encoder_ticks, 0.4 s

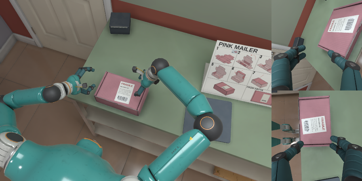R joints 111 60 -90 93 118 -63 50, 524 -88 174, 0 37 -93, 100 -1 0, 72, tips 0 -45 145, 12 44 147, -12 44 146. L joints 47 54 -24 142 33 -83 82, 482 141 188, 76 -30 -57, -65 -34 -68, 60, tips 0 39 146, 12 -38 147, -12 -38 147. Torso joints 448. Base. Camera 14 -275 1232, 41 17 -90, 34 -94 -2
3313,2735,1028,3104,3389,1333,2622,72,0,-45,145,12,44,147,-12,44,146,2583,2668,1770,3667,2423,1103,2981,60,0,39,146,12,-38,147,-12,-38,147,448,0,0,2048

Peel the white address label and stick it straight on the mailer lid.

done
